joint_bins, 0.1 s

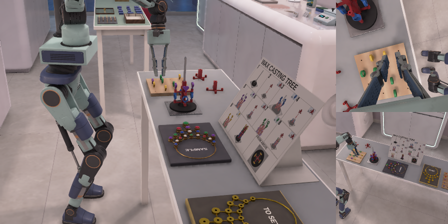R joints 70 50 72 119 -75 66 119, 449 -191 103, 6 -28 -96, -98 -20 -1, 20. Torso joints 387. Base. Camera 516 -1766 658, -1 90 -43, 100 3 3

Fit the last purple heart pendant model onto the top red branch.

122 127 128 137 126 126 142 37 128 128 128 128
